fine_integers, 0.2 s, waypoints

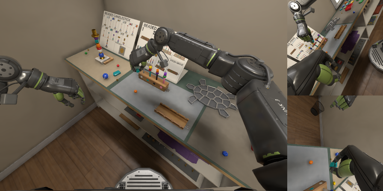R 599 33 186, 37 6 -93, -17 99 0, 3, tips 15 34 125, 16 60 126, 7 44 68, -10 41 61, -22 41 55. L 383 280 179, 0 0 -100, -35 94 0, 14, tips 15 -27 124, 15 -67 126, 6 -44 74, -10 -40 66, -22 -39 60. Base. Head 0 50. Camera 99 1 571, 64 0 -77, 0 -100 0
59914,3267,18642,-2397,27466,414,349,1464,3357,12538,1576,6017,12634,685,4396,6797,-995,4111,6055,-2180,4060,5452,38311,28002,17926,-5537,30881,51,1374,1496,-2679,12447,1488,-6748,12555,613,-4358,7380,-1012,-4006,6594,-2167,-3891,5955,0,0,0,14,8737

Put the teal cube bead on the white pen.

59868,3206,18687,-2393,27462,405,0,1528,4144,12344,1682,5192,12414,682,4397,6720,-1002,4118,6073,-2146,4059,5448,38238,27963,17961,-5532,30882,63,1296,1495,-2620,12443,1447,-6716,12593,583,-4318,7330,-1024,-4023,6552,-2141,-3892,5962,1366,4115,-667,23,8737
